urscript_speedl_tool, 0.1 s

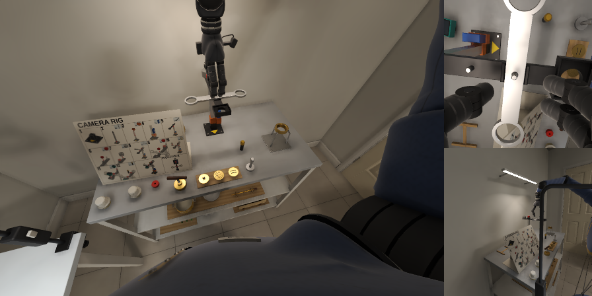R -34 306 546, -1 100 3, 31 3 -95, 56, tips 0 -40 176, 15 39 178, -15 39 178. Base. Camera 660, 0 78 62, 100 0 0

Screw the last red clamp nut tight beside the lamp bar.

speedl(in_tool([-0.192, 0.076, -0.018, 0.41, -0.08, -0.59]), a=5)
rq_move(161)
set_thumb([0.000, 0.000, 0.000])
set_index([0.000, 0.000, 0.000])
set_middle([0.000, 0.000, 0.000])
set_base([0.000, 0.000, 0.00])
